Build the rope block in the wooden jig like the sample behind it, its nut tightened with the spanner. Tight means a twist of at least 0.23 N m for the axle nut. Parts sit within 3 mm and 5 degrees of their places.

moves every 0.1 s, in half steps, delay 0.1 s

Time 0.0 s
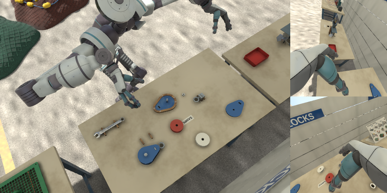C561 R475732382575564487484499401119t521486652i530630654m506630655e332727386 L604749501519566427420467450119t521514652i530370654m506370654e566759626

hold
R500498500
R500496500 L500502500
R500492500e497488502 Le498494504
R500488500e496482505 Le496490505
R498484501e496478505 Le495488506
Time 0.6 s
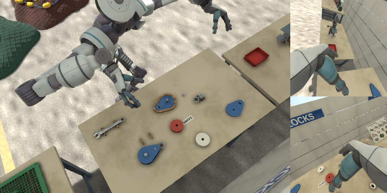C561 R475731382576564487484499401119t521486652i530630654m506630655e332726386 L604750501519566427420467450119t521514652i530370654m506370654e566759627

R498484501e496476505 L500502500e495488506
R500480500e496470505 Le493484507
R500478500e496468505 Le491482509
R500472500e495462506 Le491478511
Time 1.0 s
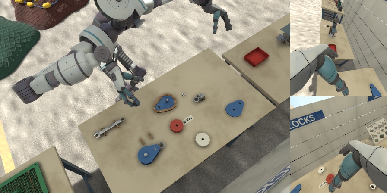C561 R475727382576564487484499401119t521486652i530630654m506630655e331721387 L604750501519566427420467450119t521514652i530370654m506370654e565756628

R500470500e495460506 Le491478511
R500468500e495458506 L500502500e491476511
R500466500e496454508 Le489474512
R500462500e494450509 Le489472512
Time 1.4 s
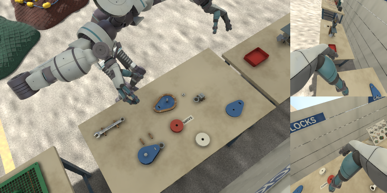C561 R475721382576564487484498401119t521486652i530630654m506630655e330712389 L604750501519566427420467450119t521514652i530370654m506370654e563751630

R500460500e494450509 L501502502e491472511
R498460501e494450509 Le491474509
R500458500e494448509 Le491472509
R500456500e495446511 Le491470509
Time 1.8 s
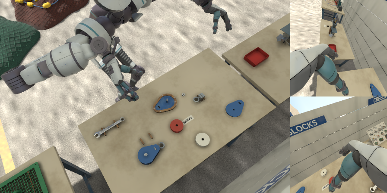C561 R475712382576564487484498401119t521486652i530630654m506630655e329701391 L604750501519566427420467450119t521514652i530370654m506370654e561745633

R500460500e494450509 Le491474509
R500462500e496452508 L502502499e493472507
R500462500499500498500e496454508 Le493470507
R500464500e495454506 Le493470507
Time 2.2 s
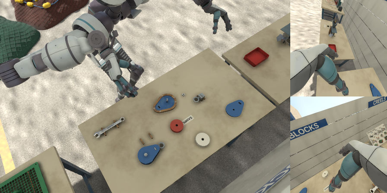C561 R475703382576564487484498401119t521486652i530630654m506630655e328690393 L604750501519566427420467450119t521514652i530370654m506370654e559739635

R498462501e496450508 Le490468507
R498458501e497444510 Le490466507
R500456500e495442511 Le490466507
R500458500e495442511 Le492466506
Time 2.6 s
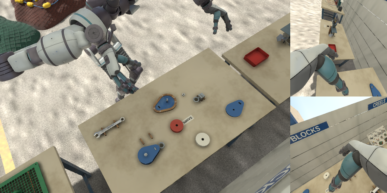C561 R475694382576564486484498401119t521486652i530630654m506630655e327679395 L604750501519565427420467450119t521514652i530370654m506370654e557732636

R500458500e495444511 Le492466506
R500462500e497446510 Le492468503
R500464500e496446508 Le492468503
R497462500e495442511 Le492466503
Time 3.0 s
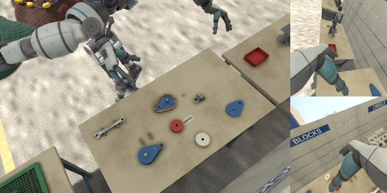C561 R475685382576564487484498401119t521486652i530630654m506630655e326666397 L604750501519566427420467450119t521514652i530370654m506370654e555725638

R497460500e494438512 Le491464501
R498462501e496436512 Le491462501
R500466500e496434512 Le491462501
R500470500e496436512 Le490464500
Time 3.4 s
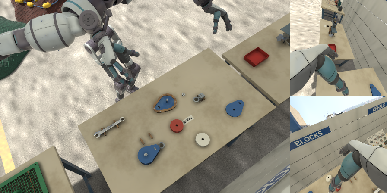C561 R475676382576563486484498401119t521486652i530630654m506630655e325653399 L604750501519565427420467450119t521514652i530370654m506370654e553717638

R500470500e496440512 Le492468499
R500474500e498448511 L500500500e493474497
R500480500e500458510 L500498500e493480497
R500482500e500464510 Le496484498
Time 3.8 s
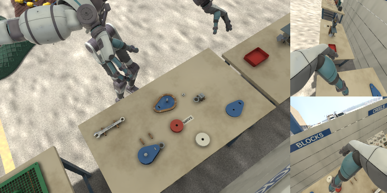C561 R475670382576564487484498401119t521486652i530630654m506630655e325640402 L604750501518566427420467450119t521514652i530370654m506370654e551710638

R500484500e500468510 L500496500e496486498
R502488499e502476506 Le496488498
R502488499500500500500e501480504
Re502486503 L500496500
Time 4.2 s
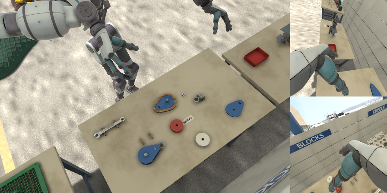C561 R475667382576564487484498401119t521486652i530630654m506630655e325633404 L604750501518565427420467450119t521514652i530370654m506370654e550707638

R499500498
hold
hold
R501496502500500500500
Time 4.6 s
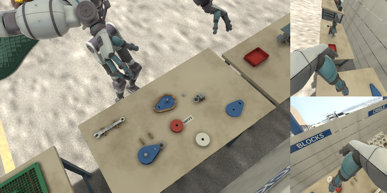C561 R475667381576564487484498401119t521486652i530630654m506630655e325632404 L604750501518566427420466450119t521514652i530370654m506370654e550706638

hold
hold
B503502492
L500498500 B510505477
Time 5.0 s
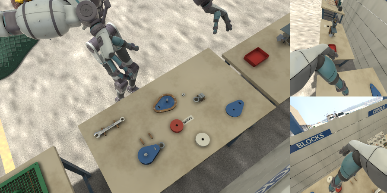C561 R476667382576564487484498401119t521486652i530630654m506630655e325631404 L604750501518566427420467450119t521514652i530370654m506370654e550706638

B518508460
B524510447
B527511438
B529512434
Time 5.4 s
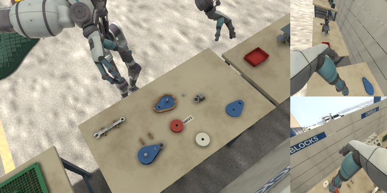C561 R465667375574564479474498404119t521486652i530630654m506630655e318631412 L606749480511565425415467459119t521514652i530370654m506370654e566706621

B529512435
B526511441
R496498502 B520509452
B513506468
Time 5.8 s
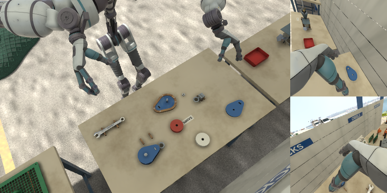C561 R446667363568564465456498410119t521486652i530630654m506630655e308632429 L604750439496566425409466476119t521514652i530370654m506370654e592706586

B506502485
hold
hold
hold
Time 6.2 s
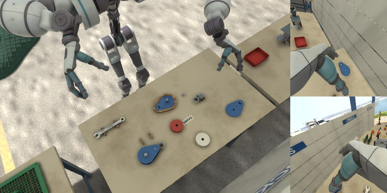C561 R439667360566564461450498413119t521486652i530630654m506630655e306632434 L601750426491566425408467481119t521514652i530370654m506370654e599706574

hold
hold
hold
hold
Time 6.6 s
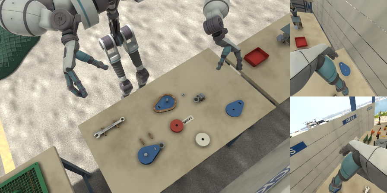C561 R438667360566564461450498413119t521486652i530630654m506630655e306632434 L601750427491566425408467481119t521514652i530370654m506370654e598706574

hold
hold
hold
Li499500500m500504500
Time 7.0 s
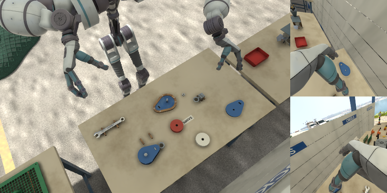C561 R438667360566564461450498413119t521486652i530630654m506630655e306631434 L601749427491565425408467481119t521514652i530370654m506370654e598706574

Li497500500m500529496
Li494500499m501561476
Li493500499m502564452
Lm502542448
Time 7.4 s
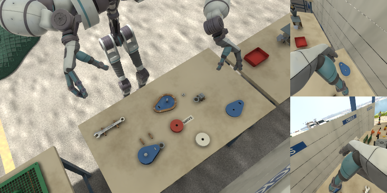C561 R439667360566564461450498413119t521486652i530630654m506630655e306632434 L601750427491566425408467481107t521514652i527371653m506402649e598706574

Lm502517467
Lm501505488
Lm500502493
Lt500499500i499505501
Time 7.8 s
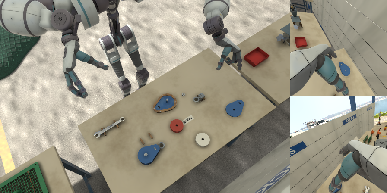C561 R438667360566564461450498413119t521486652i530630654m506630655e306632434 L601749427491566425408467481086t521514652i522371653m508445598e598706574

L496508499499508497500t500496501i500511502m500500496
L492520497500520493500t500493501i500514502
L483534496501534488500t500491501i500513501
L477544494501546484500t500490500i500511500
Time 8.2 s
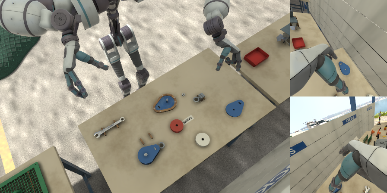C561 R438667360566564461450498413119t521486652i530630654m506630655e306632434 L600752427488566426406469488077t522510653i522381654m508445593e598706576

L473554494501554481500t500489500i500511500
L471558493502560479500t500489500i500511500
L467560492502562479500t500489500i500511500
L467558492500562478500t500489500i500510500e501496503
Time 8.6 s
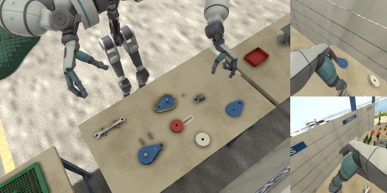C561 R438667360566564461450498413119t521486652i530630654m506630655e306632434 L593763426470570436405482525056t522497653i522395655m508445593e597707580

L465558491499562480500t500489500i500505500
L463558487501562481500t500489500i500504500
L458560484498554484500t500497500i500505500m500500499
L453560480498542489500t501488499i502516498m500500496
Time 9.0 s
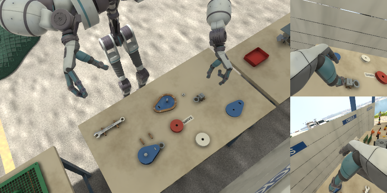C561 R438667360566564461450498413119t521486652i530630654m506630655e306632434 L585776424455577454424495565038t522483653i522404655m508445593e597708578

L456550480497530493500t499500500i499500500m500501500
L465534484498518496500t499498500i499496500m500500501
L480520491
L492508497500502500500
